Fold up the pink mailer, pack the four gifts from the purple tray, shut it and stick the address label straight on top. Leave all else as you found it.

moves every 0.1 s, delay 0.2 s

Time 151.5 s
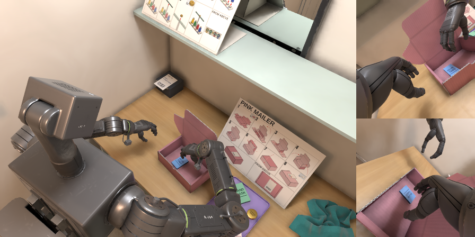C550 R521778409501600500422500562057t512504605i518574606m503574605r489574602l478575592e542724323 L471769443530595504421527444036t512485605i518437605m503436605r490436602l477434591e365735414

R560503414500476501500e517472450
R552509420499477501500e515470461
R547514425499478500500e513470471
R544521426499478500500e510474479
R542526428500478500500e507479485
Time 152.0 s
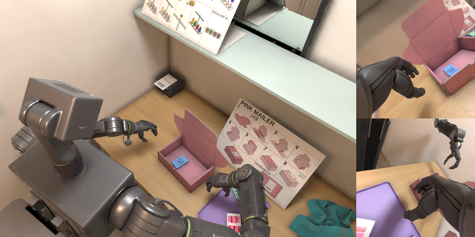C550 R545780374500600500405500532057t512504605i518574606m503574605r489574602l478575592e550712302 L471769442530595504421527444036t512485605i518437605m503436605r490436602l477434591e365735414

R533523440500482500500e504487491
R520515462
R508506483
hold
hold
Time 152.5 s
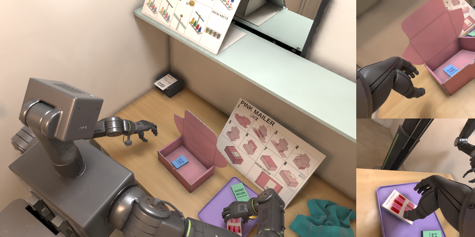C550 R558788352500600500401499511057t512504605i518574606m503574605r489574602l478575592e551707297 L471769442530595505421527444036t512485605i518437605m503436605r490436602l477434591e365735414

hold
R501509500t500497500i500503500m500503500r500504500l499505498
R503519500t500492500i500508500m500508500r500509500l499509497
R503525500
R502524500
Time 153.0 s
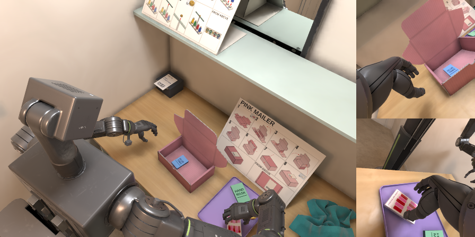C550 R558792352500600500401500511067t512500605i518579606m503579605r489580602l477578590e551708299 L471769442530595505421527444036t512485605i518437605m503436605r490436602l477434591e365735414

R500521500
R499518499
R499516499
R499513499
R499508500
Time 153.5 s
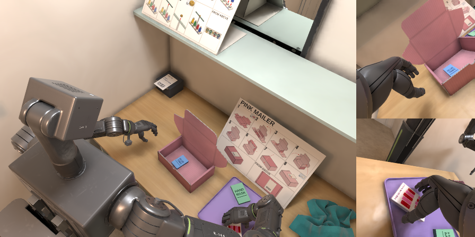C550 R559801352500600500401500511073t512496605i518582606m503582605r489583602l477582589e549714303 L471769442530595504421527444036t512485605i518437605m503436605r490436602l477434591e365735414

hold
hold
hold
Rt500505500i500496500m500495500r500495500l500495502
hold
Rm500495500r500495500l500495502
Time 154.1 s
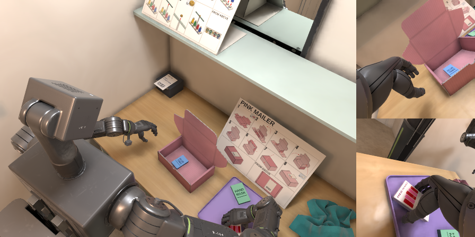C550 R559802353500600500401500511072t512497605i518581606m503582605r489582602l477581589e549715304 L471769442530595504421527444036t512485605i518437605m503436605r490436602l477434591e365735414

Rt500504500i500497500m500495500r500495500l500495501
Rt500504500i500497500m500495500r500495500l500495500
Rt500504500i500496500m500495500r500495500l500496500
Rt500504500i500497500m500495500r500495500l499500499
Rt500504500i500496500m500495500r500495500l499502498
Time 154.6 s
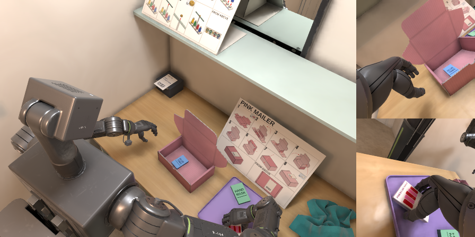C550 R559802353500600500401500511058t512504605i518576606m503574605r489574602l478569593e549715304 L471769442530595504421527444036t512485605i518437605m503436605r490436602l477434591e365735414

Rt500504500m500495500r500495500
Rt500499500i500496500m500500501r501500500
Ri500496500m500501500r500501500l499498499
Rl500495500
Rt500505500i500500499m500499500r500499500l500498500
